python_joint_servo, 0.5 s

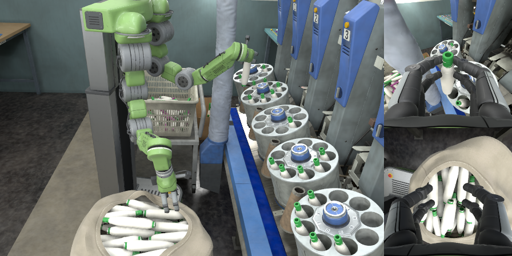R joints 60 -19 40 93 74 -152 83, 282 -458 732, 14 11 -98, 26 -96 -7, 58, tips 18 -37 146, 18 37 146, -18 38 146, -18 -37 147. L joints -15 -5 68 69 56 131 -91, 527 318 1077, 23 91 -34, 96 -26 -6, 12, tips 18 13 146, 18 -14 145, -18 -19 147, -18 19 147. Torso joints 611. Base. Camera 464 -1323 1566, -12 86 -50, 99 15 3
right.servo_j([1.049, -0.339, 0.698, 1.615, 1.300, -2.648, 1.443])
right.gripper.move(0.058)
right.move_thumb(0.018, -0.037, 0.146)
right.move_index(0.018, 0.037, 0.146)
right.move_middle(-0.018, 0.038, 0.146)
right.move_ring(-0.018, -0.037, 0.147)
left.servo_j([-0.270, -0.081, 1.178, 1.207, 0.982, 2.289, -1.594])
left.gripper.move(0.012)
left.move_thumb(0.018, 0.013, 0.146)
left.move_index(0.018, -0.014, 0.145)
left.move_middle(-0.018, -0.019, 0.147)
left.move_ring(-0.018, 0.019, 0.147)
torso.move(0.611)
base.move(0.000, 0.000, 0.000)

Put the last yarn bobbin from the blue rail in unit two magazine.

right.servo_j([1.064, -0.449, 0.943, 1.566, 1.291, -2.846, 1.616])
right.move_thumb(0.018, -0.036, 0.146)
right.move_index(0.018, 0.038, 0.146)
right.move_middle(-0.018, 0.037, 0.146)
right.move_ring(-0.018, -0.037, 0.146)
left.servo_j([-0.159, 0.063, 1.037, 1.101, 0.997, 2.164, -1.354])
left.gripper.move(0.000)
left.move_thumb(0.018, 0.001, 0.140)
left.move_index(0.018, 0.004, 0.138)
left.move_middle(-0.018, 0.006, 0.136)
left.move_ring(-0.018, -0.005, 0.137)
